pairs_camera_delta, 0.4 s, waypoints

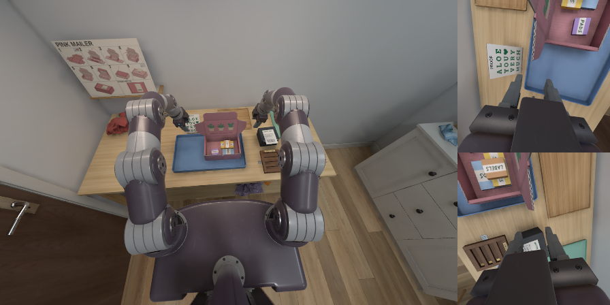R 161 -184 920, -16 31 94, -5 -95 31, 47. L -251 -159 904, 12 30 95, 6 95 -30, 47. Base. Camera 1683, 0 -52 -85

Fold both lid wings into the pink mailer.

R: position x=-46 y=+4 z=+6 rotation rx=-1.4 ry=-2.4 rz=+2.1 grip=-9 | L: position x=+43 y=-1 z=+9 rotation rx=-1.0 ry=+2.6 rz=-1.8 grip=-9 | base forward=+0 left=+0 turn_left=+0.0
